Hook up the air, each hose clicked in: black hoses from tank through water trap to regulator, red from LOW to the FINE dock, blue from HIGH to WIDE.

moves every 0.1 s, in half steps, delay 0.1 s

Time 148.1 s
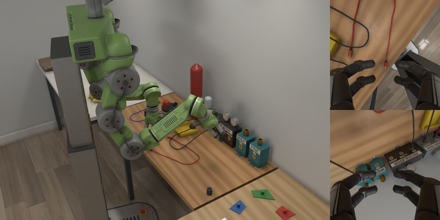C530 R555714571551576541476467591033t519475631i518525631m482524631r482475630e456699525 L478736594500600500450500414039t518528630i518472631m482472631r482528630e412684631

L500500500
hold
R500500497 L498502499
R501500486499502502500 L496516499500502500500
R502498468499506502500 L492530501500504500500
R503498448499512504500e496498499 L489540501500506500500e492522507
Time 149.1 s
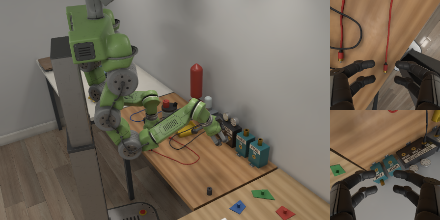C530 R557714552552579533491467594033t519475631i518525631m482524631r482475630e455698525 L476748594500600500445500417039t518528630i518472631m482472631r482528630e410689632

R508498397495530506500 L490534500500506500500
R508500409493528505500 L494520501
R507500427495524503500
R504498447496520502500
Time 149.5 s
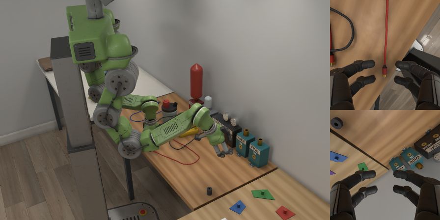C530 R559715531554582520511470595033t519475631i518525631m482524631r482475630e456697525 L474754594500600500442500418039t518528630i518472631m482472631r482528630e409690634

R501498463497514500500
R502498481
R499498494498502499500
hold
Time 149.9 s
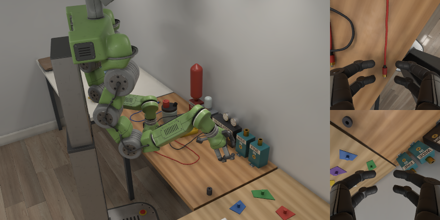C530 R560714524555582514519471594033t519475631i518525631m482524631r482475630e457697525 L474754594500600500442500418039t518528630i518472631m482472631r482528630e409690634

R499500502
L497502500t500495500i500503500m500503500r500498500
L497512500t500493500i500505500m500505500r500496500
L500524500i500505500m500505500r500496500
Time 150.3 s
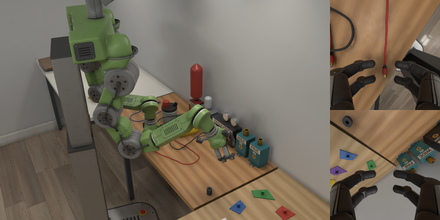C530 R560714525555582514519471594033t519475631i518525631m482524631r482475630e457697525 L474754594500600500442500418036t518525630i518474631m482473631r482527630e409690634

L500532500498498499500t500498500i500505500m500505500r500496500
L499534502r500496500
L497532500t500503500i500501500m500501500r500499500
L497526500t500497498i500508496m500508496r500492497
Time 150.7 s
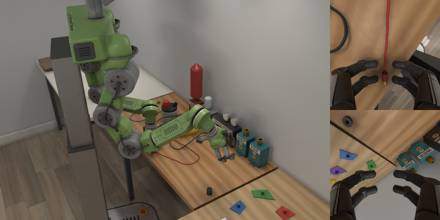C530 R560714525555582514519471594033t519475631i518525631m482524631r482475630e457697525 L474761594500600500443500418027t518522630i518479630m482479631r482522630e408692634

L499514502t500499500i500501500m500501500r500498500
Lt500497499i500505499m500505499r500495499
L499502502t500495499i500507498m500507498r500493498
Li500506498m500506498
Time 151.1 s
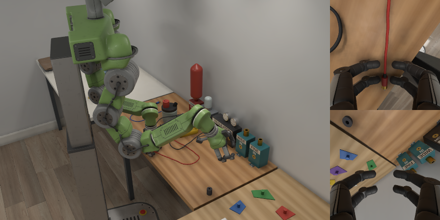C530 R560714525556582514519471594033t519475631i518525631m482524631r482475630e457697525 L474763594500600500443500418020t518520629i518483629m482483629r482518629e408692634

Lt500494498i500508497m500508497r500493497
Lt500489495i500515491m500516491r500485491
Lt500483490i500523483m500525482r500475482
L498500499t500482490i500523483m500529479r500471479
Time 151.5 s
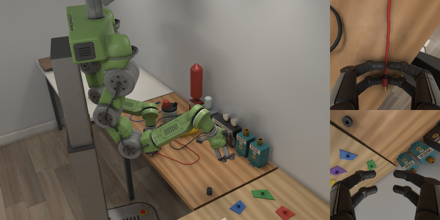C530 R560714525555582514519471594033t519475631i518525631m482524631r482475630e457697525 L474764594500600500443500418001t518511626i518494624m482489627r482513627e408692634

L498498499i500523484m500529479r500471480
L500490500t501483490i500524483r500471480
L500480500t501482488i500526481m500530478r500470479
L498470499t500481486i500526479r500469477
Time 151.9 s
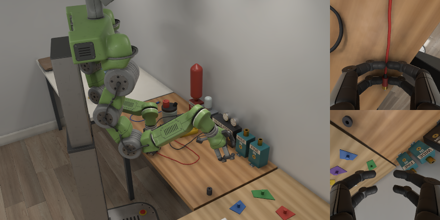C530 R560714525555582514519471594033t519475631i518525631m482524631r482475630e457697525 L474763594500600500443500418000t519509628i518494627m482489628r482512628e408692634

L498466499m500531476
L499470502
L499476502t500480485i500528477m500532475r500468476
Lt500480484i500528476
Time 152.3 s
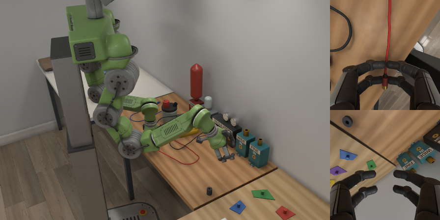C530 R560714525555582514519471594033t519475631i518525631m482524631r482475630e457697525 L474756594500600499443500418000t519509629i518494628m482489629r482512628e408690634

L500496500m500533474r500467475
Lt500479483i500529475
Lm500534473r500467474
L498498499500498500500i500529474m500534472
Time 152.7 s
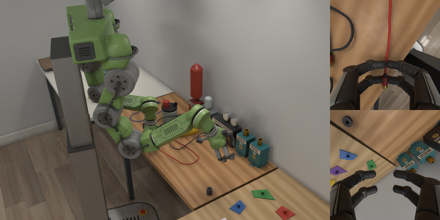C530 R560714525555582514519471594033t519475631i518525631m482524631r482475630e457697525 L474755594500600500443500418000t519509630i518494629m482489630r482512629e408690634

L502490497498490499500
L508478496498480496500
L513464493495468493500
L517452491493458492500
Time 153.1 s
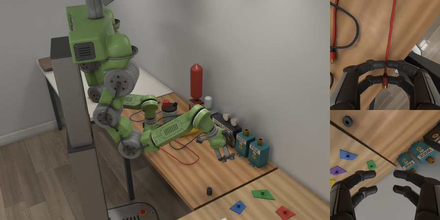C530 R560714525555582514519471594033t519475631i518525631m482524631r482475630e457697525 L476752594502600499452500412000t519509630i518494629m482490630r482512629e408690634

L521440489490446490500
L526432487489438489500
L526430483485436490500
L528428481482436491500
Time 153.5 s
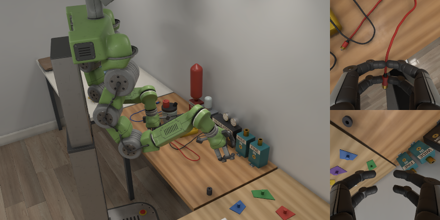C530 R560714525555582514519471594033t519475631i518525631m482524631r482475630e457697525 L481738591512599494491495401000t519509630i518494629m482490630r482512629e408689634

L529426477481438492500
L529426470478438493500
L529424460472438493500
L530422452468440495500
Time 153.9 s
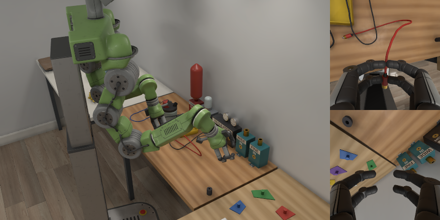C530 R560714525555582514519471594033t519475631i518525631m482524631r482475630e457697525 L488723585523596486536478409000t519509630i518494629m482490630r482512629e412690632

L531420445465444496500
L531418438463444499500
L531416432460446499500
L530416430456448501500t499479483
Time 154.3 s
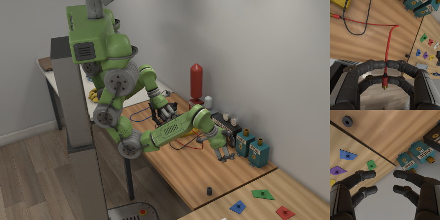C530 R560714525555582514519471594033t519475631i518525631m482524631r482475630e457697525 L495705572534590473568457441000t519509630i518494629m482490630r482512629e421692627

L530418430455448502500
L530418430454450507500
L527418434453454508500t500479482r500466473
L523420442453456508500
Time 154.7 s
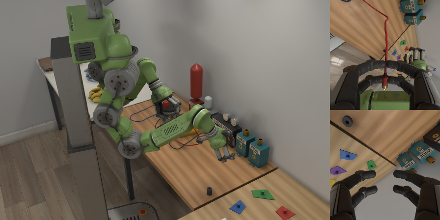C530 R560714525555582514519471594033t519475631i518525631m482524631r482475630e457697525 L503687556545580460584447487000t519508630i518494629m482490630r482512629e434693618

L520426449453458511500i500530473
L515428456454462512500m500534471
L509432463455464515500
L505436468456466516500
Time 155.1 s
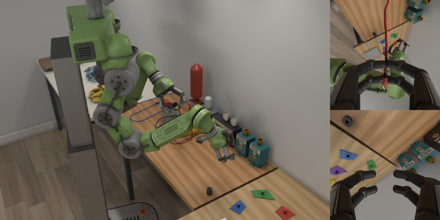C530 R560714524555582514519471594033t519475631i518525631m482524631r482475630e457697525 L508671545553568449585457530000t519508630i518494629m482489630r482512630e443692608

L501438473458468518500
L500438477459472519500
L499434479459474519500
L499430482462478516500
